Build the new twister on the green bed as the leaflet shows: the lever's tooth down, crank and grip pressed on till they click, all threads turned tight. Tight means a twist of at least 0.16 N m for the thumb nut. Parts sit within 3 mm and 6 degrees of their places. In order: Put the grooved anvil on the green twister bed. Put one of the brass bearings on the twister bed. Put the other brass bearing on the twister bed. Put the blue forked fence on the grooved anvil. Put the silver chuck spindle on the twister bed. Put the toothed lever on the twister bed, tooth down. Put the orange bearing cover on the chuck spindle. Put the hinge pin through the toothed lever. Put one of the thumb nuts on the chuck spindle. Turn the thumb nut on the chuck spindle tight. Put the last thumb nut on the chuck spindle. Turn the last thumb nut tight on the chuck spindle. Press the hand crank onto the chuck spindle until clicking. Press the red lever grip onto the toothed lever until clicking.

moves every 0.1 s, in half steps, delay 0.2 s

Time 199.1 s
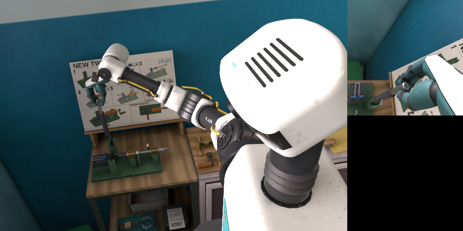C536 R421649481498600500408498538002t515538624i524560626m506550622r490543556l478541551e511631438

hold
hold
hold
R506496500500494500500
R506498500500488500500
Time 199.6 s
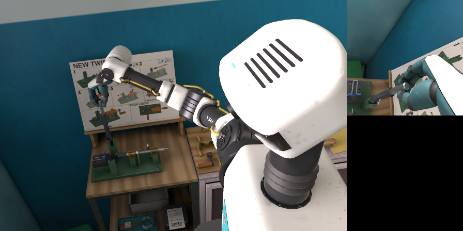C536 R422651483498600501407498536002t515538624i524560626m506550622r490543556l478541551e513630439

R504498502500484500500
R503498500499484498500
R503498500499484498500
R503498500499484498500
hold
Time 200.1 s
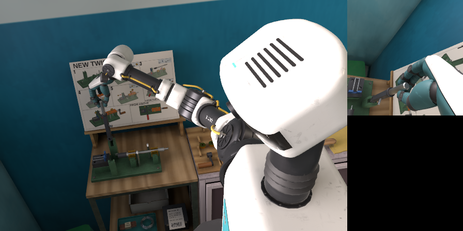C536 R422652484499600500403499524002t515538624i524560626m506550622r490543556l478541551e511630439

R503496497500496500500
Rt503512496
hold
hold
hold
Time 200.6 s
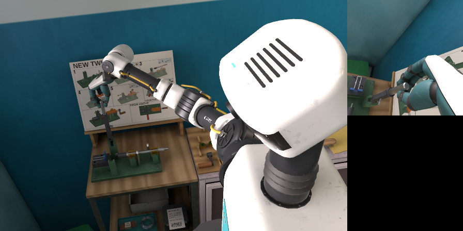C536 R422652485499600499402499520002t515538624i524560626m506550622r490543556l478541551e509630438

hold
hold
R503494495
hold
hold
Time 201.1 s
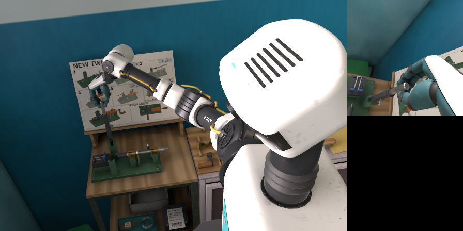C536 R422652485499600499402499520002t515538624i524560626m506550622r490543556l478541551e509630438

hold
R503496497
R504498499
R504500499
R503500497
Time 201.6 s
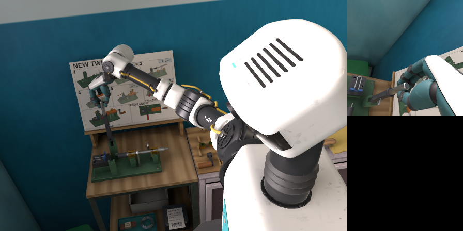C536 R422652485499600499402499520002t515538624i524560626m506550622r490543556l478541551e509630438

R503500497
hold
R505500496
R503500495
R503500495
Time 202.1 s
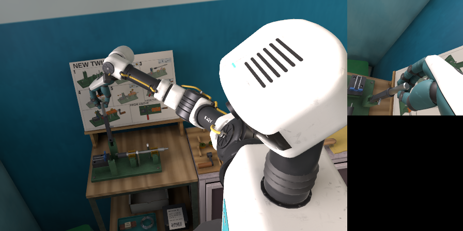C536 R422654485499600499402499520002t515538624i524560626m506550622r490543556l478541551e510630438

R502494496
hold
hold
Rm500499499
hold
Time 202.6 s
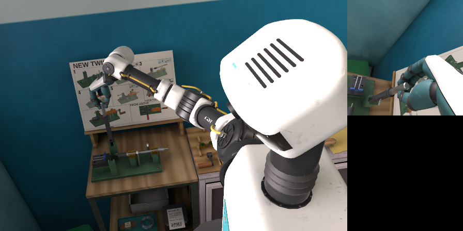C536 R422654485499600499402499520002t515538624i524560626m506550622r490543556l478541551e510630438

hold
R505494496503514500500
R505496493503528500500
R505496493501534502500
R505494493500536503500
R505494496500536500500
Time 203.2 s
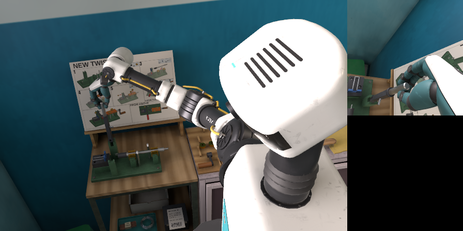C536 R422654484499600501405499531001t514538624i524560626m506550621r490543556l478541551e512630439

R505496496500536500500
R503496495500536500500
R503496495500536500500
R502496493500536500500
R503496495500536500500
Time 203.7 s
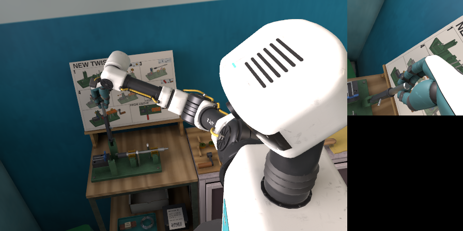C536 R423654484499600501419498559001t514538624i524560626m506550621r490543556l478541551e513633438

R503496495500536500500
R503496495502536499500
R503496495502536499500
R503496495500536500500
R502498496500536500500
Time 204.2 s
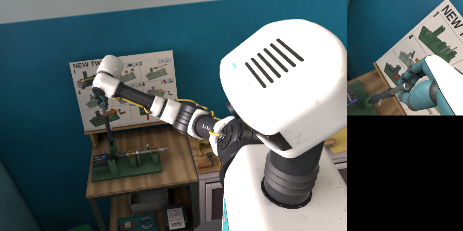C536 R423654483499600501443498582001t514538624i524560626m506550621r490543556l478541551e505640432

R500498494500536500500
R500498494500536500500
R503498495500536500500
R502500496502536499500
R502500496502534499500
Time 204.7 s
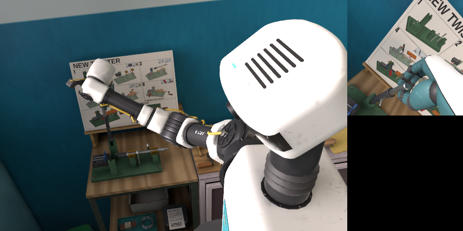C536 R423654483499600501468498595001t514538624i524559626m506550621r490543556l478541551e497643427

R500500494499522498500t506512496i498486494
hold
hold
Rm500501501
hold
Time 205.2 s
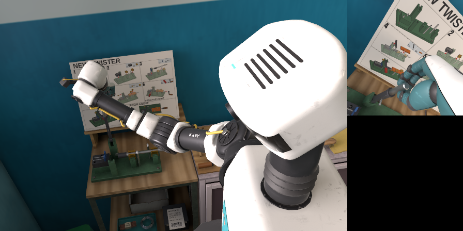C536 R423654482500600501487499599001t515538624i525559625m506549621r490543556l478541551e489643421

R502500499
R502504499
R503506497500498500500
R503510497500496500500
R503504497
R503502497
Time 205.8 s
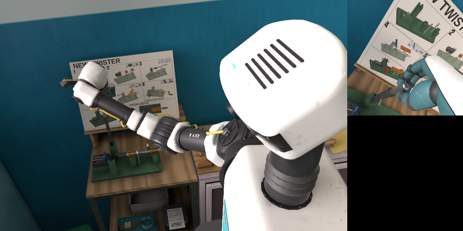C536 R423656482500600501486499599002t516538624i525559625m506550622r490543556l478541551e490644421

R502502496
R502494496
hold
hold
hold
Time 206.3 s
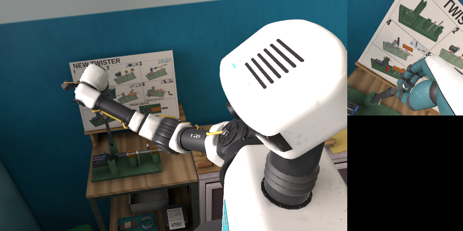C536 R423657482500600501485499599002t516538624i525559625m506550622r490543556l478541551e490644421

hold
hold
hold
R503492495
R505492490
R503496492
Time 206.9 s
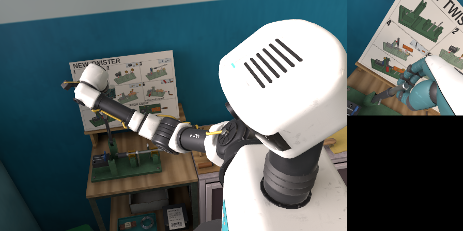C536 R423657482500600501485499599002t516538624i525559625m506550622r490543556l478541551e490644422

R503500495
R502504499
R503506500
R503506500
R503504500
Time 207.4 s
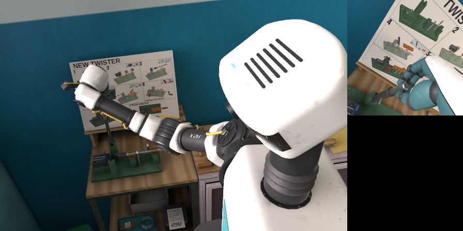C536 R423657482500600501485499599002t516538624i525559625m506550622r490543556l478541551e491645422

hold
hold
R504500475518498503500
R507502454537498505500
R510506438545500506500
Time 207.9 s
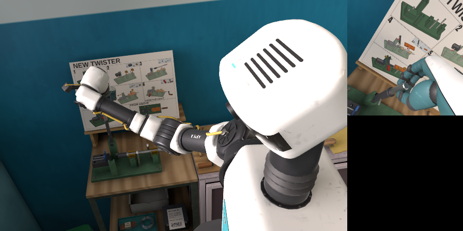C536 R423659482500600502485498599002t516538624i525559625m506550622r490543556l478541551e493647421

R511512437546500507500
R511520434546500507500
R511528431545500508500
R511536431543500507500
R511538431543500507500
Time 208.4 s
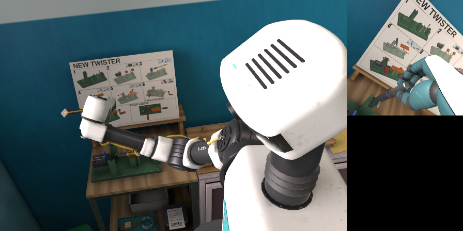C536 R425661471495593535486464592002t516538624i525559625m506550622r490543556l478541551e501661414

R511544434543500507500
R511550440543500507500
R509556444542500505500t503513496
R509560450539500505500
R507562454537500505500
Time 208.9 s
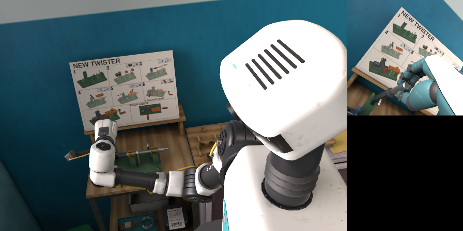C536 R428671455489571569489430571002t516538624i525559625m506550622r490543556l478541551e513679394

R507566459537500505500
R505570466537500505500
R505570472537498505500
R503566479531498505500
R502556485527500503500
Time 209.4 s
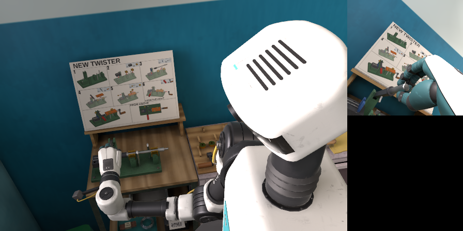C536 R429684446487548587493412548003t515537625i525558625m506550622r490543556l478541551e517683385

R501532492515500502500t504516495i497489496
hold
hold
hold
R500500503
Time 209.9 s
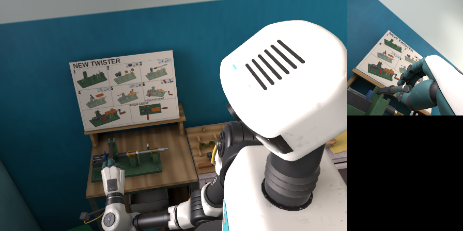C536 R429695442485531594495405531003t515536625i524558625m506550622r490543556l478541551e514683382

R497504503503500500500
R496508501506502500500
R502494499500500500500
hold
hold
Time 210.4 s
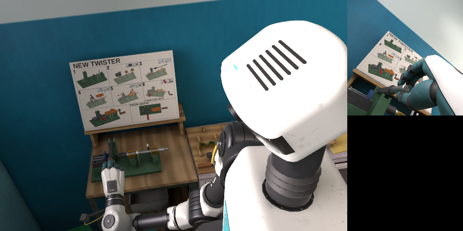C536 R429696442486529595495404529003t515536625i524558625m506550622r490543556l478541551e513682382

hold
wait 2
R502498499
R503500500
R506500500
hold
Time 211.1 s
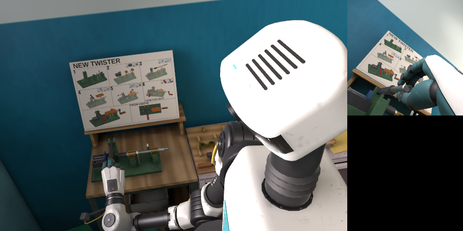C536 R429695442485531594495405530003t515536625i524558625m506550622r490543556l478541551e514683382

hold
R499498498
R497498500
R496496498
R496496498
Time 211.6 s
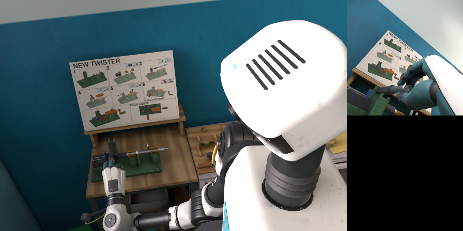C536 R430696442485530594495405530003t515536625i524558625m506550622r490543556l478541551e515683382

R496496498
R496498498
Rt503516494
hold
R503496500
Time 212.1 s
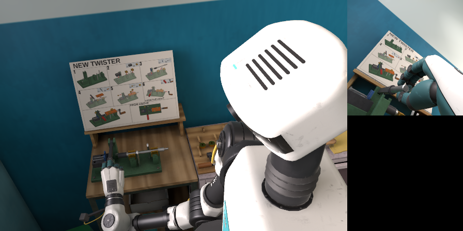C536 R429696442485530594495405530003t515536625i524558625m506550622r490543556l478541551e513683382

hold
R506496500
hold
hold
hold
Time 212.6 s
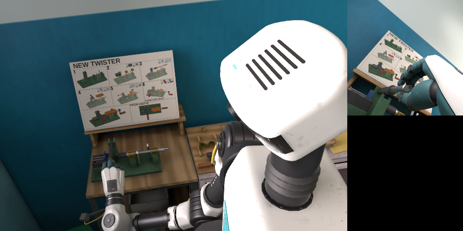C536 R429696442485530594495405530003t515536625i524558625m506550622r490543556l478541551e514683382

hold
R497500500
R496502501503502500500
R496506501506502500500
R500496497500500500500
R500494500500500500500
hold
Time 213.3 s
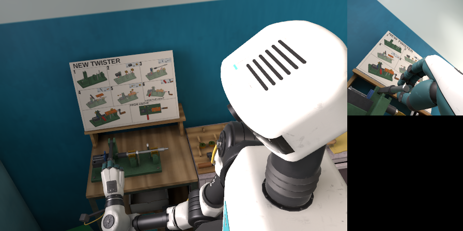C536 R429697442486528595496404528003t515536625i524558625m506550622r490543556l478541551e512682382

hold
hold
hold
R498498501503500500500
R497500503
R497500503503500500500
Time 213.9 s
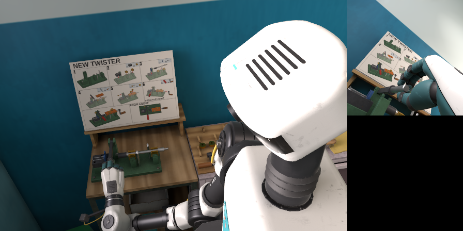C536 R429696442486529595496404528003t515536625i524558625m506550622r490543556l478541551e512682382

R500500503
R503500503
hold
R501498504
hold
